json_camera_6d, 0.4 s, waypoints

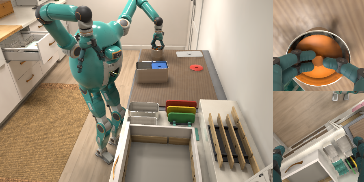R -220 -133 1104, 3 83 55, 59 -46 66, 126, tips 0 -75 146, 12 74 147, -12 74 147. L 180 -354 1929, 3 83 56, 74 36 -57, 13, tips 0 16 129, 12 -13 131, -12 -15 131. Base. Camera 1731, -3 -83 -55
{"right": {"position": [-0.220, -0.133, 1.104], "rotation": [-0.804, -0.310, 0.508, 0.595, -0.457, 0.661], "gripper": 0.126, "thumb": [0.000, -0.075, 0.146], "index": [0.012, 0.074, 0.147], "middle": [-0.012, 0.074, 0.147]}, "left": {"position": [0.180, -0.354, 1.929], "rotation": [0.672, -0.425, 0.607, 0.741, 0.357, -0.569], "gripper": 0.013, "thumb": [0.000, 0.016, 0.129], "index": [0.012, -0.013, 0.131], "middle": [-0.012, -0.015, 0.131]}, "base": [0.000, 0.000, 0.000]}

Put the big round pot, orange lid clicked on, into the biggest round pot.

{"right": {"position": [-0.220, -0.133, 1.104], "rotation": [-0.804, -0.310, 0.508, 0.595, -0.457, 0.661], "gripper": 0.126, "thumb": [0.000, -0.075, 0.146], "index": [0.012, 0.074, 0.147], "middle": [-0.012, 0.074, 0.147]}, "left": {"position": [0.180, -0.356, 1.928], "rotation": [0.672, -0.426, 0.606, 0.740, 0.358, -0.569], "gripper": 0.000, "thumb": [0.000, 0.002, 0.120], "index": [0.012, 0.000, 0.122], "middle": [-0.012, -0.001, 0.123]}, "base": [0.000, 0.000, 0.000]}
